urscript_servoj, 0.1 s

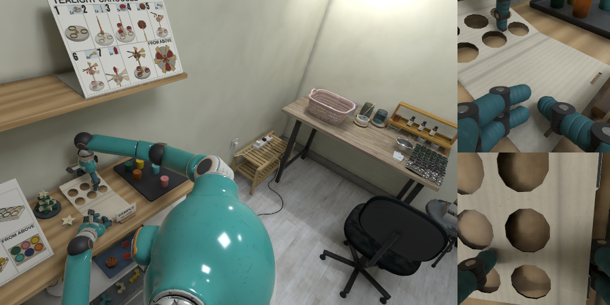R joints 59 48 -31 60 57 -92 41, 577 -386 829, 5 -3 -100, 88 -47 6, 67, tips 0 -43 145, 12 40 147, -12 42 146. L joints 50 10 -54 82 -126 36 -110, 441 -223 824, 22 -85 -48, -97 -25 -2, 6, tips 0 12 145, 12 -11 147, -12 -11 147. Torso joints 475. Base. Camera -23 463 1807, 2 -80 -60, -97 -16 17
servoj([1.0222, 0.8305, -0.5427, 1.0550, 0.9994, -1.6019, 0.7073]) # right
rq_move(119) # right
set_thumb([0.000, -0.043, 0.145]) # right
set_index([0.012, 0.040, 0.147]) # right
set_middle([-0.012, 0.042, 0.146]) # right
servoj([0.8733, 0.1739, -0.9354, 1.4244, -2.1941, 0.6211, -1.9237]) # left
rq_move(243) # left
set_thumb([0.000, 0.012, 0.145]) # left
set_index([0.012, -0.011, 0.147]) # left
set_middle([-0.012, -0.011, 0.147]) # left
set_torso([0.475])
set_base([0.000, 0.000, 0.0000])

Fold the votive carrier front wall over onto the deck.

servoj([0.9826, 0.8407, -0.5475, 1.1185, 0.9573, -1.5498, 0.7459]) # right
rq_move(148) # right
set_thumb([0.000, -0.039, 0.146]) # right
set_index([0.012, 0.040, 0.146]) # right
set_middle([-0.012, 0.043, 0.147]) # right
servoj([0.8784, 0.1683, -0.9408, 1.3988, -2.1830, 0.6232, -1.9324]) # left
rq_move(233) # left
set_thumb([0.000, 0.012, 0.146]) # left
set_middle([-0.012, -0.021, 0.150]) # left
set_torso([0.474])
set_base([0.000, 0.000, -0.0001])
